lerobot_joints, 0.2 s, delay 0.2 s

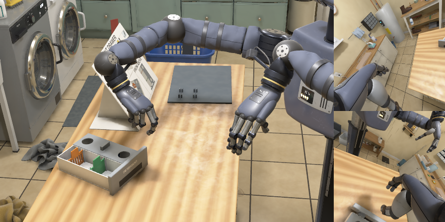R joints 104 53 -105 71 135 -90 -94, 533 -314 1079, 1 -1 -100, -35 94 -1, 46, tips 15 16 124, 24 77 125, 6 77 126, -10 40 66, -21 39 60. L joints 109 32 -79 118 77 -98 84, 466 65 1202, 0 0 -100, -100 0 0, 96, tips 15 12 123, 21 -106 124, 4 -106 125, -13 -107 122, -28 -104 102. Torso joints 733. Base. Camera 1242 796 1909, -51 -70 -51, -79 61 -4
{"right_j1.pos": 103.6, "right_j2.pos": 53.2, "right_j3.pos": -105.0, "right_j4.pos": 71.5, "right_j5.pos": 135.2, "right_j6.pos": -90.4, "right_j7.pos": -93.5, "right_grip.pos": 48, "right_thumb_x.pos": 15.5, "right_thumb_y.pos": 16.2, "right_thumb_z.pos": 124.4, "right_index_x.pos": 24.1, "right_index_y.pos": 76.7, "right_index_z.pos": 125.4, "right_middle_x.pos": 6.0, "right_middle_y.pos": 77.2, "right_middle_z.pos": 125.6, "right_ring_x.pos": -9.7, "right_ring_y.pos": 39.9, "right_ring_z.pos": 65.8, "right_little_x.pos": -21.5, "right_little_y.pos": 38.8, "right_little_z.pos": 59.7, "left_j1.pos": 109.0, "left_j2.pos": 32.0, "left_j3.pos": -78.6, "left_j4.pos": 118.0, "left_j5.pos": 77.2, "left_j6.pos": -98.5, "left_j7.pos": 83.6, "left_grip.pos": 100, "left_thumb_x.pos": 15.1, "left_thumb_y.pos": 12.0, "left_thumb_z.pos": 123.1, "left_index_x.pos": 21.1, "left_index_y.pos": -105.7, "left_index_z.pos": 124.2, "left_middle_x.pos": 4.0, "left_middle_y.pos": -106.2, "left_middle_z.pos": 125.3, "left_ring_x.pos": -12.5, "left_ring_y.pos": -106.9, "left_ring_z.pos": 121.6, "left_little_x.pos": -28.1, "left_little_y.pos": -104.4, "left_little_z.pos": 102.2, "t1.pos": 733.4, "forward.pos": 0.0, "left.pos": 0.0, "turn_left.pos": 0.0}

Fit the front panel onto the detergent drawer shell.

{"done": true}
